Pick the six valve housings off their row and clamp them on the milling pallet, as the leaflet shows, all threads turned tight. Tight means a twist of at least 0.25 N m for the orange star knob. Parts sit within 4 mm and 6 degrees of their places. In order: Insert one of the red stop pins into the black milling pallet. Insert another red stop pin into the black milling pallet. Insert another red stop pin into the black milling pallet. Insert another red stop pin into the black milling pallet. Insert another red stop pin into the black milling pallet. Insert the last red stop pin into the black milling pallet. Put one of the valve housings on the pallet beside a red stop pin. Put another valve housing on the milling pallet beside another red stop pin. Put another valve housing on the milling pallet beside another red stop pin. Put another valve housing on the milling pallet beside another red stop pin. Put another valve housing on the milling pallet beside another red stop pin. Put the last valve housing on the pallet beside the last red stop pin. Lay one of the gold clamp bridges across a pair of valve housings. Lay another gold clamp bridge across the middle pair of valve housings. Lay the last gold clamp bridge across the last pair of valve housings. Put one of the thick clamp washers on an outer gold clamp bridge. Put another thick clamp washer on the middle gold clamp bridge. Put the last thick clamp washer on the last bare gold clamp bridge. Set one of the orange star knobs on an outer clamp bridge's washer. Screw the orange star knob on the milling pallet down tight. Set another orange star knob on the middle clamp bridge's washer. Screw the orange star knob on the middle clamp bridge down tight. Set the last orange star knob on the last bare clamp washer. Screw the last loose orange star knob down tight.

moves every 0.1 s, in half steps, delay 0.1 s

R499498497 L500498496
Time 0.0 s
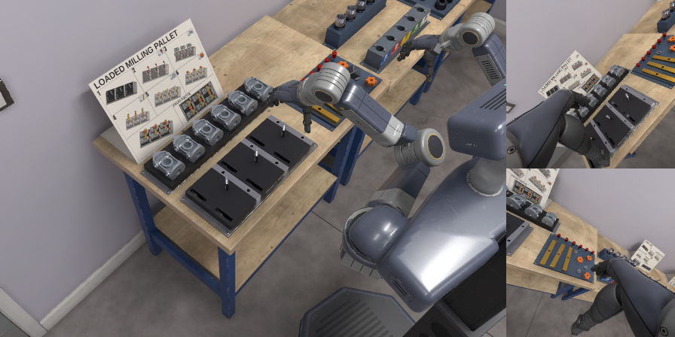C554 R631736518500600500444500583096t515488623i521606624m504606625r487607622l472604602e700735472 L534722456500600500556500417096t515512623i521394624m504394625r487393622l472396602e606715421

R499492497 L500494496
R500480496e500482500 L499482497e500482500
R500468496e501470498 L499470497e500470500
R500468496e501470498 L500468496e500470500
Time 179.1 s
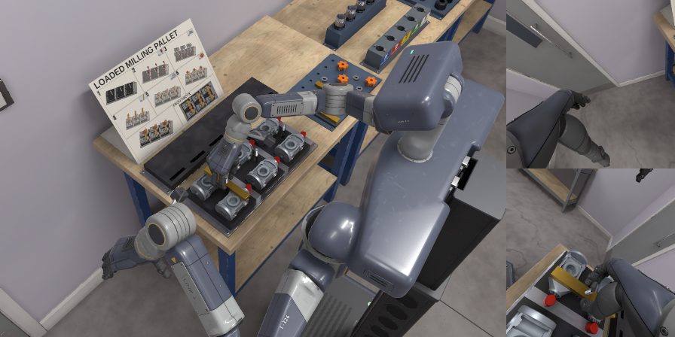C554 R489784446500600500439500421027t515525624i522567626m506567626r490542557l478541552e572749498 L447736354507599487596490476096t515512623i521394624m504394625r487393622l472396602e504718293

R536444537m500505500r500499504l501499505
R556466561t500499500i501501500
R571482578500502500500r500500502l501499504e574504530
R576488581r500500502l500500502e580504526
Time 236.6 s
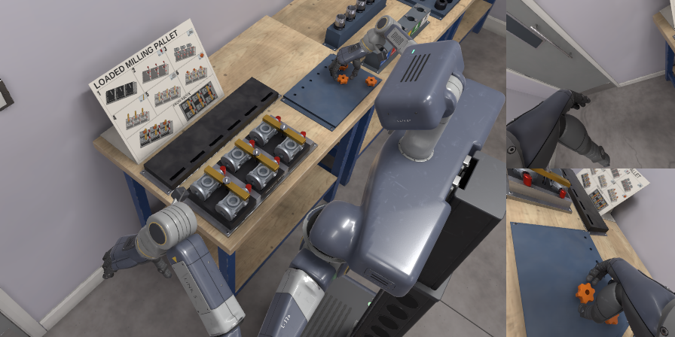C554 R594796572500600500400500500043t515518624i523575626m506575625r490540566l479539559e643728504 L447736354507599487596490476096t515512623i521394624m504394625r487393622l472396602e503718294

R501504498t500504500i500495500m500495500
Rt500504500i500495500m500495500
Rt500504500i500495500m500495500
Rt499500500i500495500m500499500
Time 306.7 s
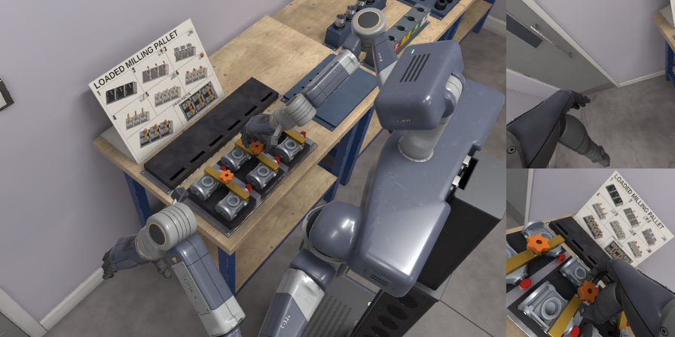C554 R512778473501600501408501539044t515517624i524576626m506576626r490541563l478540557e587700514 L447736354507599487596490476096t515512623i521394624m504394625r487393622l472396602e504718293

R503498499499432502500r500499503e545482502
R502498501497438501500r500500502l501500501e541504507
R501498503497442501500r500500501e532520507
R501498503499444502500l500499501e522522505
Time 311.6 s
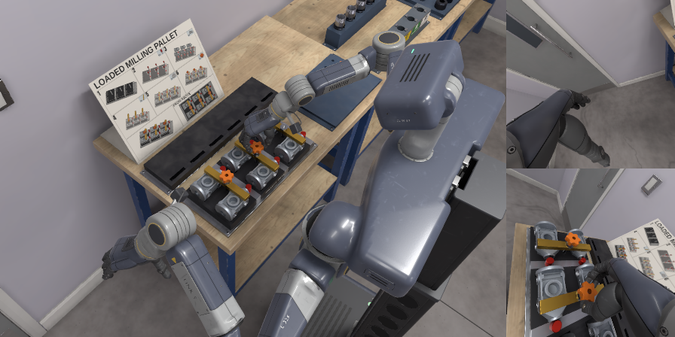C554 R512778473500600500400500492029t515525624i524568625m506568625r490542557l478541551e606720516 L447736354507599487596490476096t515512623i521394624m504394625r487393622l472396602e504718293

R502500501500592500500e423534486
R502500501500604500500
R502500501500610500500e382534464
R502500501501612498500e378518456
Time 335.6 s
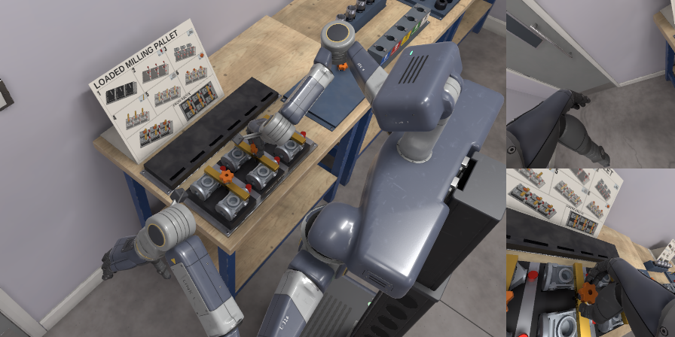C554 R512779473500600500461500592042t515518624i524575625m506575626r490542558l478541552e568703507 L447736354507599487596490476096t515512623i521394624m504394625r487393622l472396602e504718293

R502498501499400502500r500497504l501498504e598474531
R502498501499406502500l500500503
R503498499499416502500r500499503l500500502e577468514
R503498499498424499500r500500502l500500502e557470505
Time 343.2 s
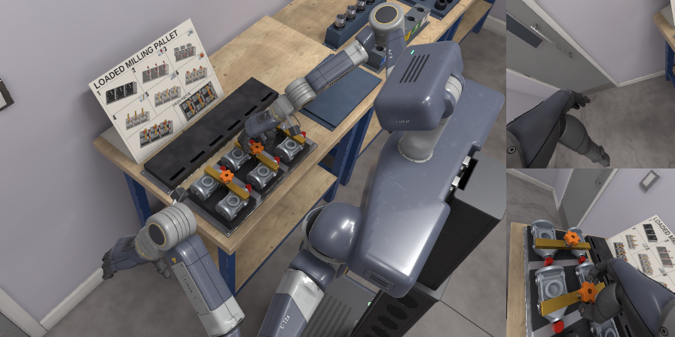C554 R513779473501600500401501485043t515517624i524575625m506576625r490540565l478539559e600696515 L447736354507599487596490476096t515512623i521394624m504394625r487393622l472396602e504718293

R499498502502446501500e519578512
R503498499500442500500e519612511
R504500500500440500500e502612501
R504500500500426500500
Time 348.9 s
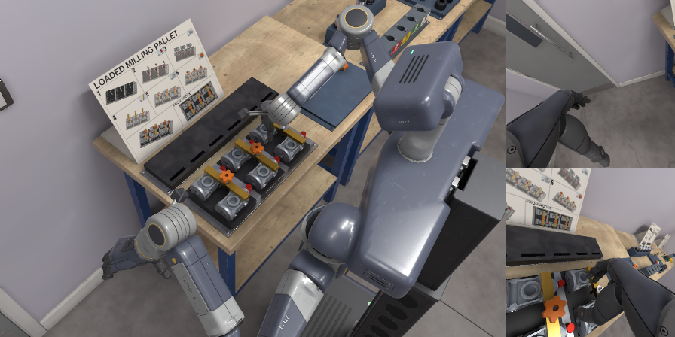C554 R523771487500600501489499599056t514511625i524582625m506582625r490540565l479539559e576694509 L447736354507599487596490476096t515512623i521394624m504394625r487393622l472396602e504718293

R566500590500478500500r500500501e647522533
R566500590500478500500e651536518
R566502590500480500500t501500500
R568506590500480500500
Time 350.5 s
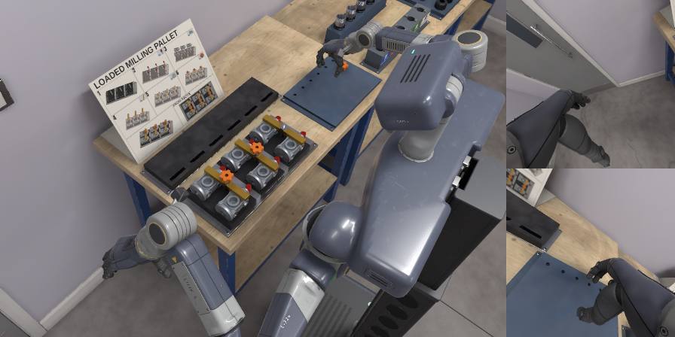C554 R579780567500600500432500573056t515511625i524582625m506582625r490540566l479539559e654704499 L447736354507599487596490476096t515512623i521394624m504394625r487393622l472396602e503718294

R563522586502478501500e478570515
R561524581503480499500e461556525
R555524574503482499500e450542531
R539528550501488498500e455532524
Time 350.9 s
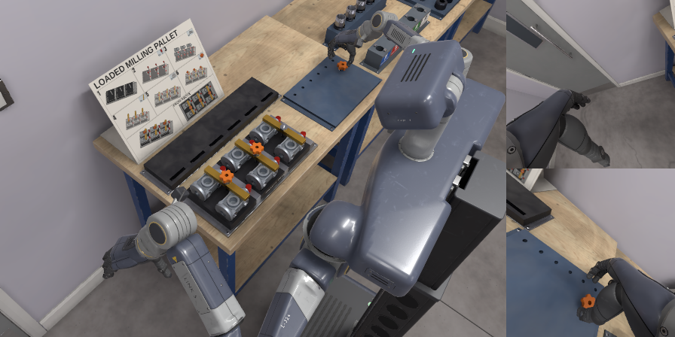C554 R592785585499600499421500562056t515511625i524582625m506582625r490540566l479539559e649720502 L447736354507599487596490476096t515512623i521394624m504394625r487393622l472396602e503718294

R523530527503494499500e469524515
R511520509503496499500e484514506
Re495504502
hold
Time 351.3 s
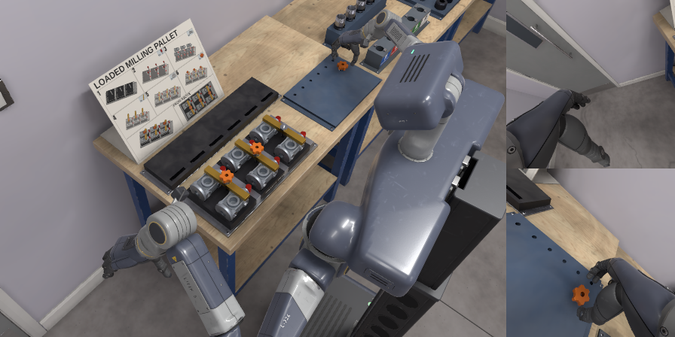C554 R596791591500600500418500557056t515511625i524582625m506582625r490540566l479539559e642726506 L447736354507599487596490476096t515512623i521394624m504394625r487393622l472396602e503718294

R501498498
hold
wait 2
R501496498
hold
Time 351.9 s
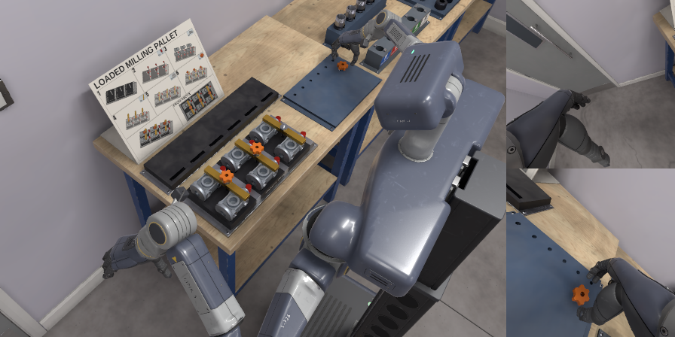C554 R596791591500600500418500557056t515511625i524582625m506582625r490540566l479539559e642726506 L447736354507599487596490476096t515512623i521394624m504394625r487393622l472396602e503718294

hold
hold
R501506498t500505500i499495500m500495500
R502516496
R502524496t500505500i500495500m500495500
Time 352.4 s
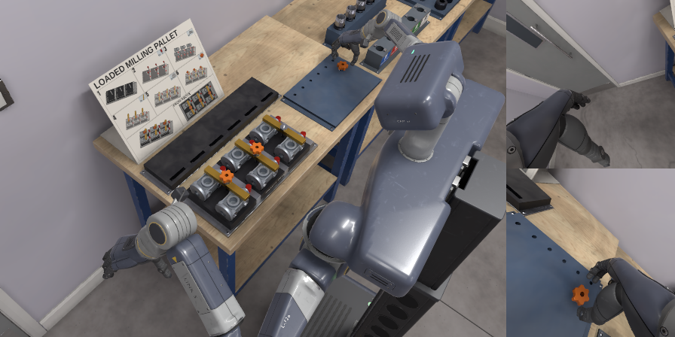C554 R596791591500600500418500557054t515512625i524581625m506581625r490540566l479539559e642726506 L447736354507599487596490476096t515512623i521394624m504394625r487393622l472396602e503718294

R501526498t500504500i500495500m500495500
R499520497t500504500i500495500m500495500
R501514498t500504500i500495500m500495500
Rt500504500i500495500m500495500
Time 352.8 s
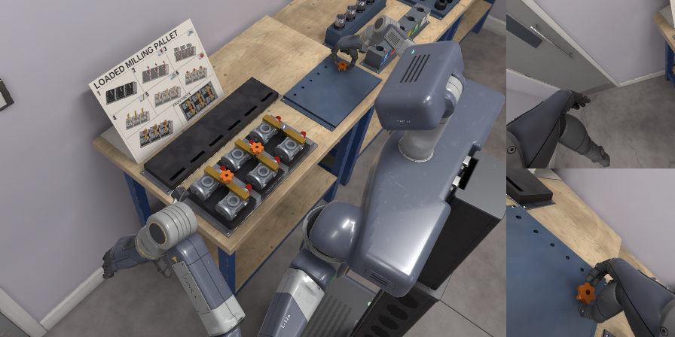C554 R596797591500600500418500557041t515518625i524574625m506574625r490540566l479539559e641729506 L447736354507599487596490476096t515512623i521394624m504394625r487393622l472396602e503718294

Rt500505500i500495500m500495500
Rt500505500i500495500m500495500
Rt500501500i500499500m500495500
Rt500506499i500498499m500498499
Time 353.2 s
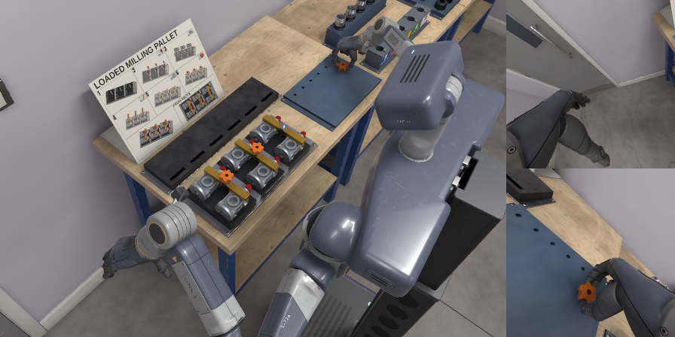C554 R596797591500600500418500557032t515521625i524569626m506568626r490540566l479539559e640730506 L447736354507599487596490476096t515512623i521394624m504394625r487393622l472396602e503718294

Rt501514496i499494498m500495497r500500498l500500498
Rt502523494i499490497m500492496r500500497
Rt502522494i499489497m500490496r500500497l501500497
Rr500500497
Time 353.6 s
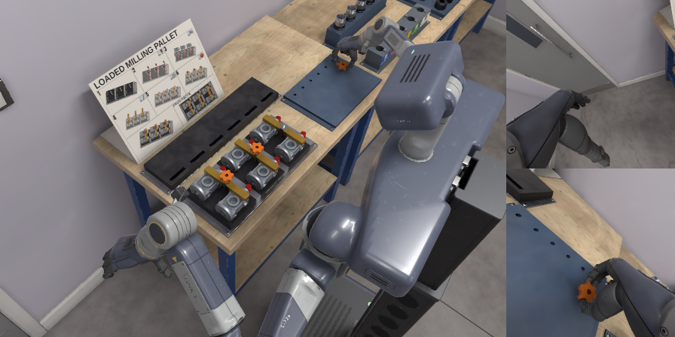C554 R596797591500600500418500557030t515523624i524568625m506567625r490540564l478539558e640730506 L447736354507599487596490476096t515512623i521394624m504394625r487393622l472396602e503718294

Rr500500497l501501498
R502498496r500500497l501501498
Rr500500497l500500498
Rl500500498
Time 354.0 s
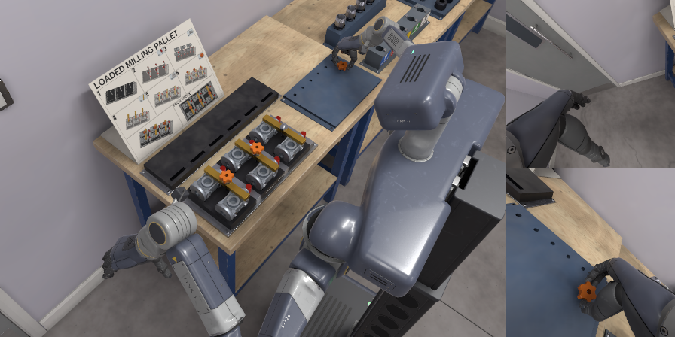C554 R596797591500600500418500557029t516524624i524568625m506567625r490540561l479540555e641730506 L447736354507599487596490476096t515512623i521394624m504394625r487393622l472396602e503718294

Rr500501497l500500498
hold
hold
R500482496r499501499l500501499
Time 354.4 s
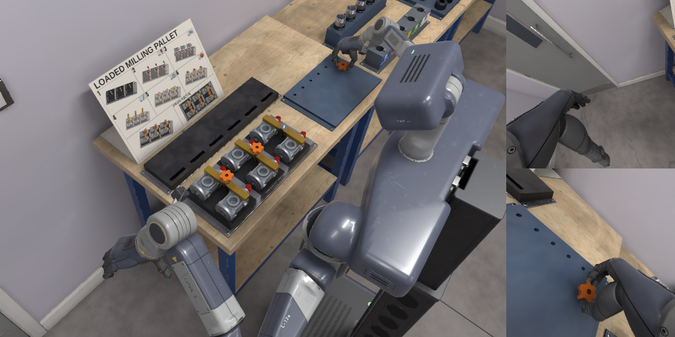C554 R597797590500600500418500557029t516524624i524568625m506567625r491541557l479540552e641730506 L447736354507599487596490476096t515512623i521394624m504394625r487393622l472396602e503718294

R496466489500496500500
R487458475500486500500
R474458458500476500500i498489497r500502499l500501499
R467464446500468500500e518482493
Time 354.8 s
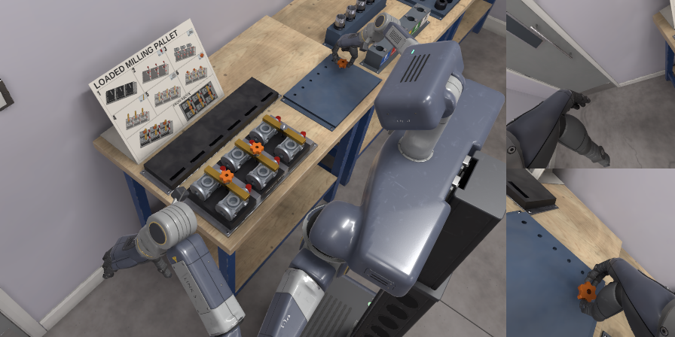C554 R595792588500600500415500553029t516524624i524568625m506567625r490541557l478541552e643727505 L447736354507599487596490476096t515512623i521394624m504394625r487393622l472396602e503718294

R462468442500464500500e513484495
R461472439500464500500e511488496
R462474438499464502500e507494499
R462476438497462501500e503492499
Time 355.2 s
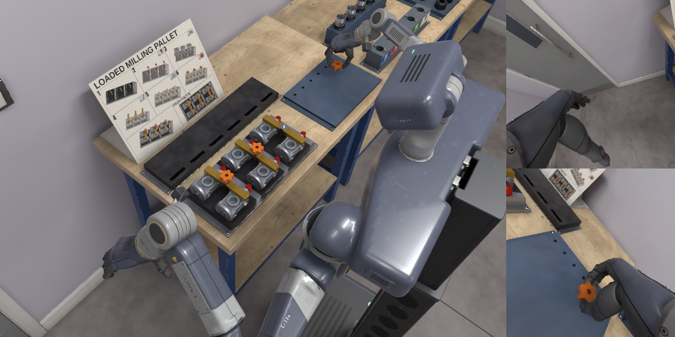C554 R587785576500600501405500530029t516524624i524568625m506567625r490543556l478542551e647724503 L447736354507599487596490476096t515512623i521394624m504394625r487393622l472396602e503718294

R461476439498462499500e500490500
R461476439500462500500e496492505
R462478438499464502500e496494505
R461478439499464502500
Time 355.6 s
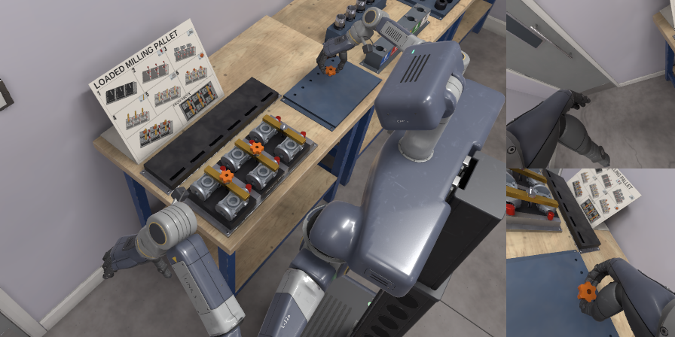C554 R578780563500600501400500502029t516524624i524568625m506567625r490543556l478542551e648722503 L447736354507599487596490476096t515512623i521394624m504394625r487393622l472396602e503718294

R461480439500464500500
R461480439500462500500
R463482438498462499500e484490511
R462484438498464499500e481488514
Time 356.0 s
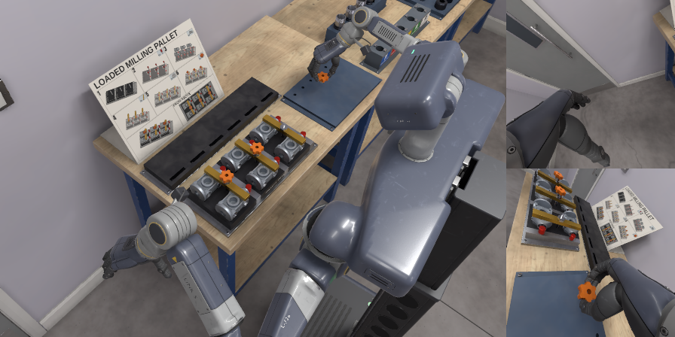C554 R569776550500600501403500474029t516524624i524568625m506567625r490543556l478542551e646721504 L447736354507599487596490476096t515512623i521394624m504394625r487393622l472396602e503718294

R462486438500464500500e478490515
R463486440500464500500
R463486440498464499500
R461488439499462502500
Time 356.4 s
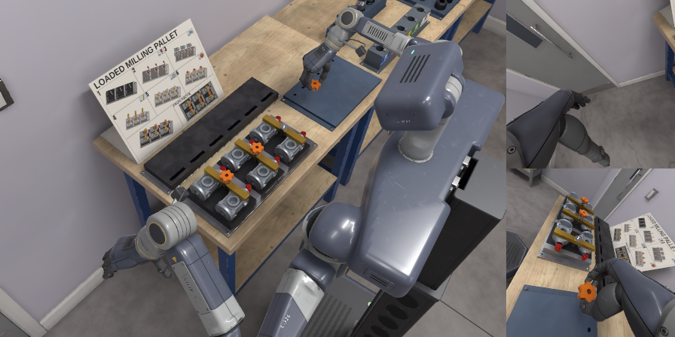C554 R560773537500600501414501449029t516524624i524568625m506567625r490543556l478542551e642719507 L447736354507599487596490476096t515512623i521394624m504394625r487393622l472396602e503718294

R461488439499462502500e464498517
R463490440500464500500e462490518
R463492438500464500500e457492518
R462492438500464500500e453500517
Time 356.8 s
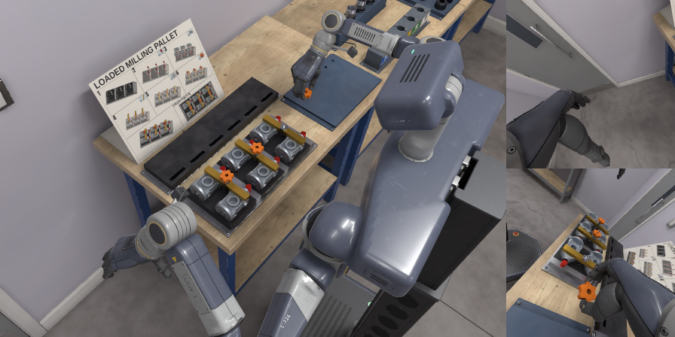C554 R551771524500600501432500426029t516524624i524568625m506567625r490543556l478542551e634718511 L447736354507599487596490476096t515512623i521394624m504394625r487393622l472396602e503718294

R461492439500464500500e449496517
R463494440498464499500e443498517
R463496440498464499500e439500515
R464496443499466502500e445500511
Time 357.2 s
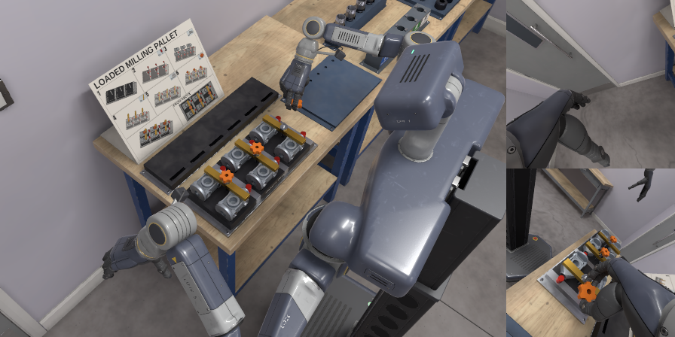C554 R543769511500600500455500411029t516524624i524568625m506567625r490543556l478542551e624718514 L447736354507599487596490476096t515512623i521394624m504394625r487393622l472396602e504718294

R469500450499470502500e448500508
R480510465500478500500
R491522481500488500500
R497516492
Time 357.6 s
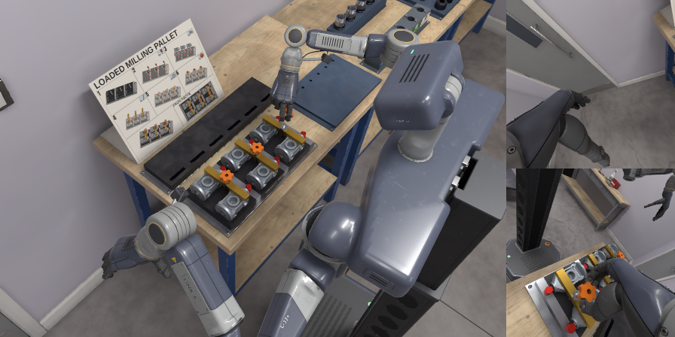C554 R535770500500600500476500403029t516524624i524568625m506567625r490543556l478542551e613718516 L447736354507599487596490476096t515512623i521394624m504394625r487393622l472396602e504718293

hold
hold
hold
hold
hold
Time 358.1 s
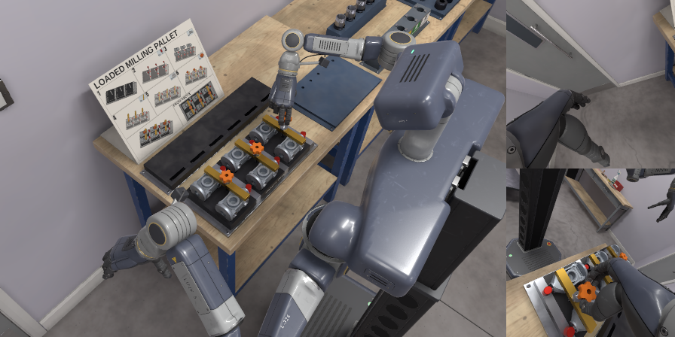C554 R535772499500600500478500402029t516524624i524568625m506567625r490543556l478542551e612719516 L447736354507599487596490476096t515512623i521394624m504394625r487393622l472396602e504718293

hold
R504500502
hold
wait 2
R501508498
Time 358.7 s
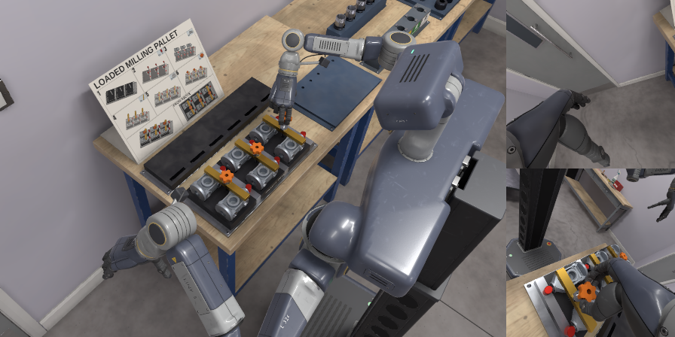C554 R535772500500600500478500402029t516524624i524568625m506567625r490543556l478542551e613719516 L447736354507599487596490476096t515512623i521394624m504394625r487393622l472396602e504718293

R501518498
R500522500
R500520500
R503512499
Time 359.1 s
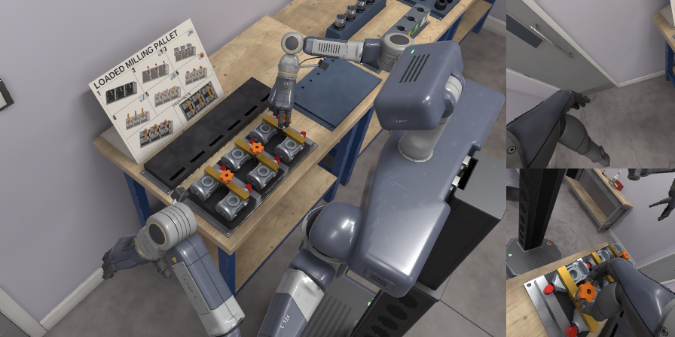C554 R535776499500600500478500402029t516524624i524568625m506567625r490543556l478542551e612721516 L447736354507599487596490476096t515512623i521394624m504394625r487393622l472396602e504718293

hold
hold
R503502499500546500500e544498495
R502502501500592500500
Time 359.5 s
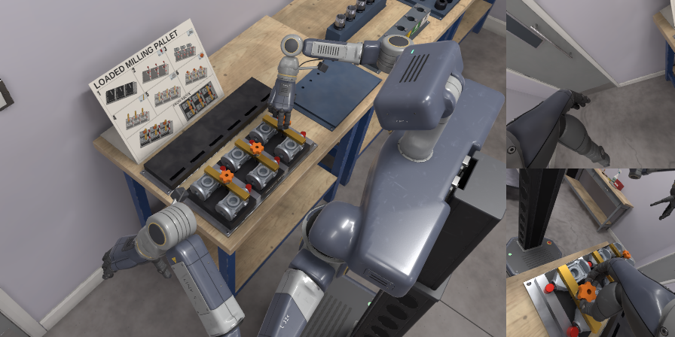C554 R535777499500600500478500403029t515523624i524568625m506567625r490543556l478542551e612722516 L447736354507599487596490476096t515512623i521394624m504394625r487393622l472396602e504718293

R504500502502610501500e598492479
R504502502500608500500
R504502502499594502500e564454482
R504502502499580502500t504521494
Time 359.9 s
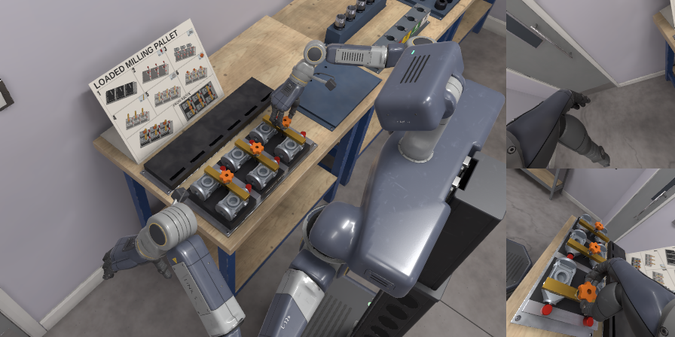C554 R535777500501600500418501443029t514524624i524568625m507567625r490543556l478542551e630720512 L447736354507599487596490476096t515512623i521394624m504394625r487393622l472396602e504718293

R504502502500572500500e516424494
R504502500500566500500
R503502499500560500500e485430500
R503502497500556500500
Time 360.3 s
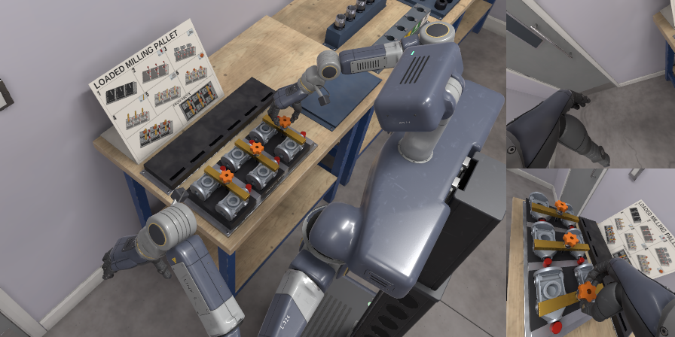C554 R535777500500600500400500494029t516524624i524568625m507567625r490543556l478542551e635705510 L447736354507599487596490476096t515512623i521394624m504394625r487393622l472396602e503718294

R503502497500556500500
R503502497500566500500
R503502497500578500500
R503502499502588501500
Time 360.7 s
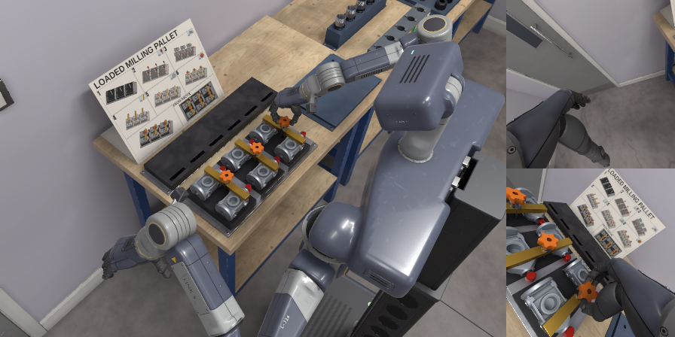C554 R535777500501600500407501538029t515524624i524568625m506568625r490543556l478542551e632704512 L447736354507599487596490476096t515512623i521394624m504394625r487393622l472396602e503718294

R503500499502600501500e406550527
R503500499500608500500
R501502498500612500500e367546510
R503500499501598498500e381528499
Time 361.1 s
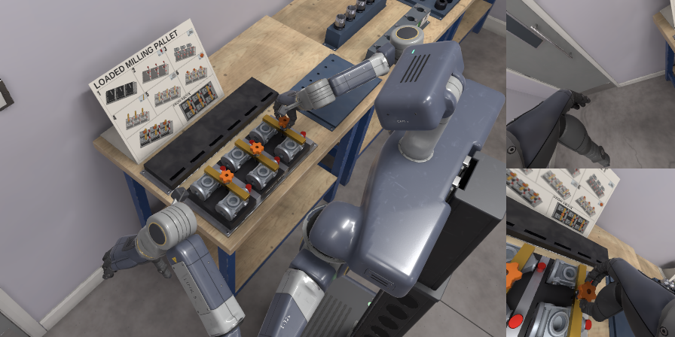C554 R535777500499600500456500590029t516524624i524568625m507567625r490543556l478542551e614716516 L447736354507599487596490476096t515512623i521394624m504394625r487393622l472396602e503718294

R503500499503556499500
hold
R503500499500504500500
hold
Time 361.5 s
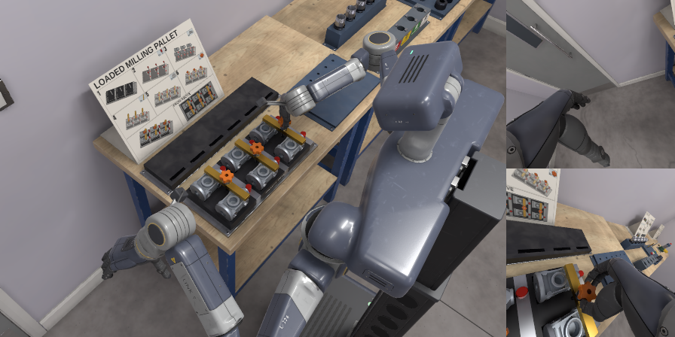C554 R535777500500600501500499600029t515524624i524568625m506567625r490543556l478542551e599720516 L447736354507599487596490475096t515512623i521394624m504394625r487393622l472396602e503718294

hold
Rt502514497i499492498m499494498e494486499
Rt501503500i500498500m500498500e495476502
Rt500499500i500501500m500501500e497476503
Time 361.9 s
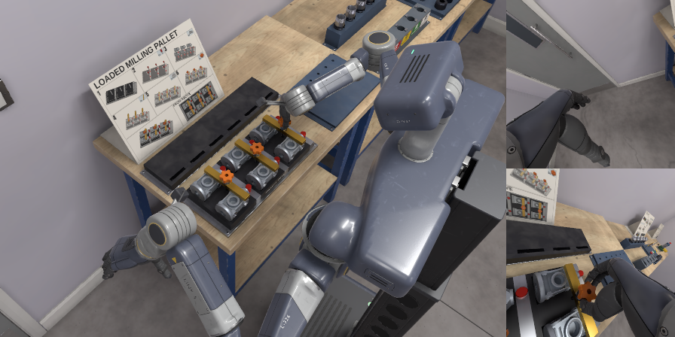C554 R535777500500600500500500600029t515524624i524568625m506567625r490543556l478542551e599719516 L447736354507599487596490476096t515512623i521394624m504394625r487393622l472396602e504718294

R503500499500492500500t500498500i500503500m501502500
R502502501498454499500t500497500i500503500m500503500e544472504
R502502501498412499500t500495500i500505500m500506500r500499501l500500501
R504498500500394500500t500497500m500506500r500498504l500498504
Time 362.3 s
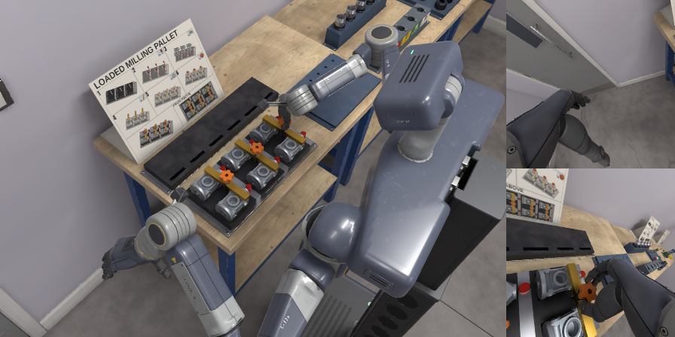C554 R535778500500600500486500599035t515521624i524571625m507570625r490543556l478542551e602713517 L447736354507599487596490476096t515512623i521394624m504394625r487393622l472396602e504718294

R504496500501392503500m500504500r500499503l500499503
R503496499499398502500i499501500r500499506l501498505e603456475
R503498499500408500500l501500503
R502498501499420502500r500500504l500500503e540434478
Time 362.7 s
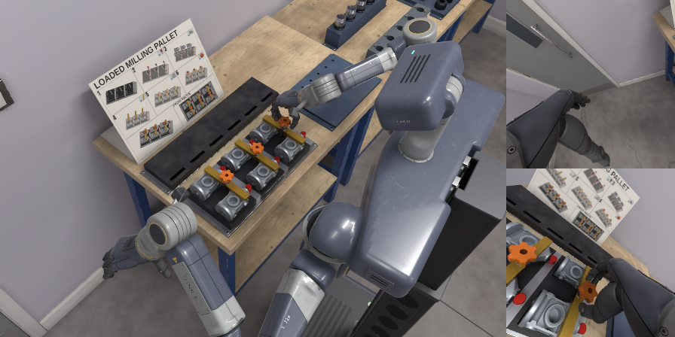C554 R535778499501600500420501560043t515518624i524575625m506576625r490541560l478540555e626705514 L447736354507599487596490476096t515512623i521394624m504394625r487393622l472396602e503718294

R499498502498434504500r500500502l500500502
R501496503501446503500r500500502e507462490
R501496503501450503500l500500501
R501498503499450502500r500499501l501500501e516544503
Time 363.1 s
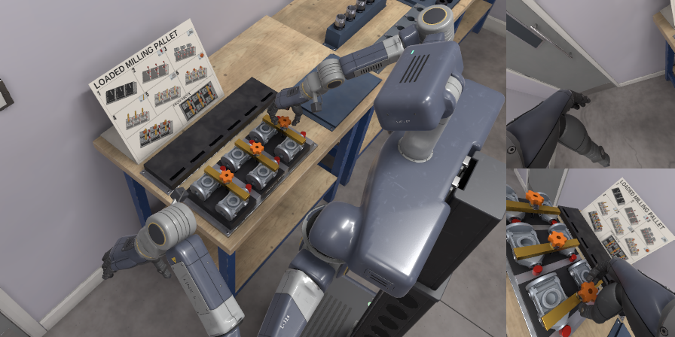C554 R535778499501600500401501513043t515518624i523575625m506576625r490541565l478540558e631694510 L447736354507599487596490476096t515512623i521394624m504394625r487393622l472396602e503718294

R502498501500442500500r500499501e525604507
R503498499500434500500e513630506
R503498499499430502500e489614504
R503500499500416500500
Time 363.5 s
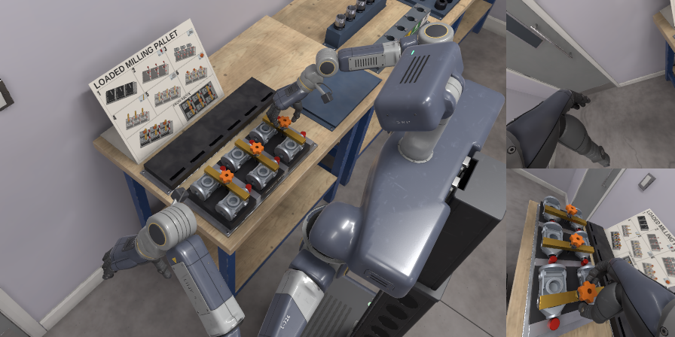C554 R535777500500600500405500470043t515518624i523575625m506576625r490540566l479540559e635711511 L447736354507599487596490476096t515512623i521394624m504394625r487393622l472396602e503718294

R501500498501400498500
R499500497500390500500e405516524
R501500498500388500500
R502500501503390499500e388478517
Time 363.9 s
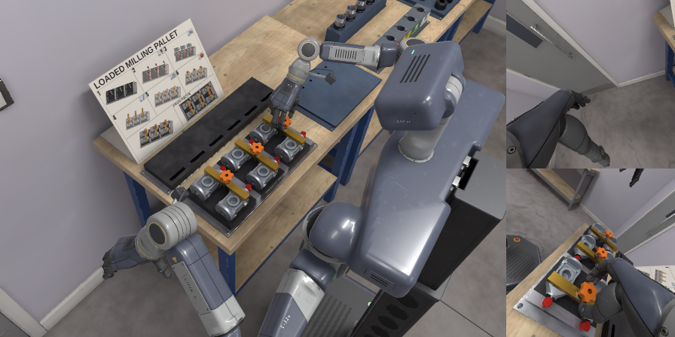C554 R535777500500600500447500415043t515518624i523575625m506576625r490540566l479540559e622723514 L447736354507599487596490476096t515512623i521394624m504394625r487393622l472396602e503718294

R502498501503390499500e387464510
R500496500503388499500
R501498498503388499500e395470492
R500500500503390499500e403444487
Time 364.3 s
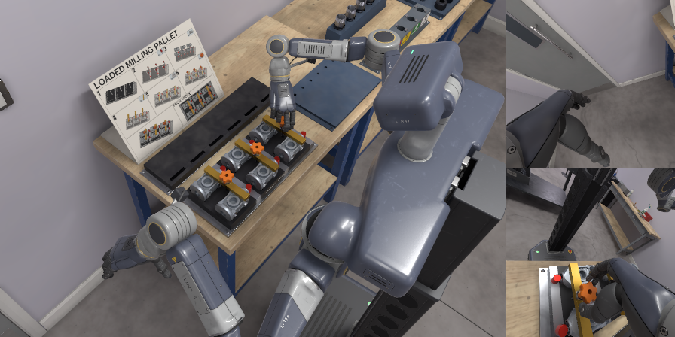C554 R535777500499600499528500404043t515518624i523575625m506576625r490540566l479540559e599719516 L447736354507599487596490476096t515512623i521394624m504394625r487393622l472396602e503718294

R501498503503394499500e417438481
R502498501503426499500
Re477484492
R504498502500496500500
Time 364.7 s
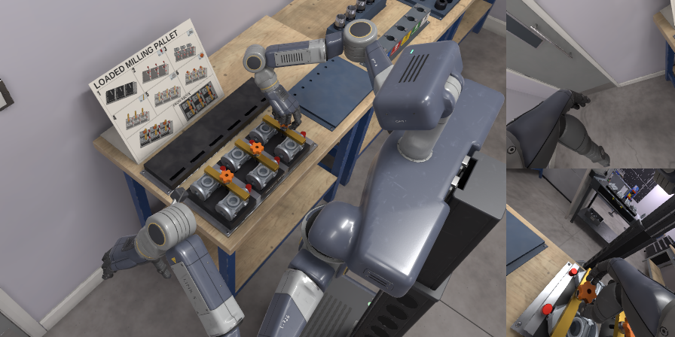C554 R535777499500600500584500446043t515518624i523575625m506576625r490540566l479540559e583709514 L447736354507599487596490476096t515512623i521394624m504394625r487393622l472396602e504718293

R504498502500500500500
R502500501
Re502514501
Re506526502
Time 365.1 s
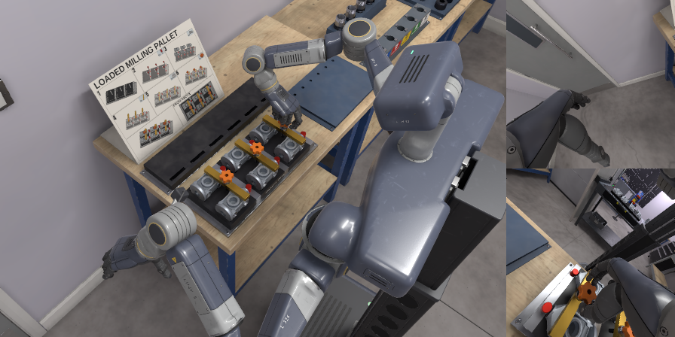C554 R535777500500600500586500448043t515518624i523575625m506576625r490540566l479540559e582708513 L447736354507599487596490476096t515512623i521394624m504394625r487393622l472396602e504718293

Rt500501500m500499500e506534502 Le497500503
Rt500505500i500496500m500495500
hold
Rt500504500i500496500m500495500
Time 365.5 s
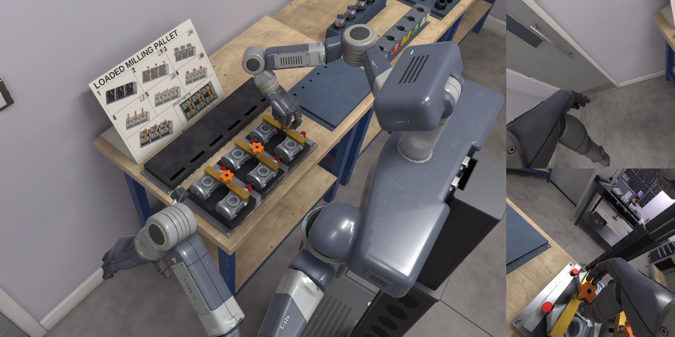C554 R535777500500600500586500448040t515519624i523574625m506574625r490540566l479540559e583713514 L447736354507599487596490476096t515512623i521394624m504394625r487393622l472396602e503718294

Rt500504500i500496500m500495500
Rt500499500i500496500m500495500
Rt499500500i501500500m500499500
R502500501500528500500t500509498i500497499m500497498r500500499
